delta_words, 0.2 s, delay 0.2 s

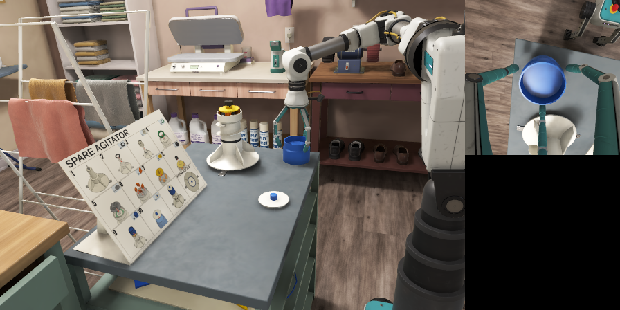R 202 521 1242, 0 100 0, -63 0 -78, 110, tips 0 -62 199, 53 31 200, -53 30 199. Base. Camera 586, -3 41 91, 100 7 0

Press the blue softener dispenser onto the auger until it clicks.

R right 0 tipaway 0 close 11t500506500i496498500m505497500 B500500500
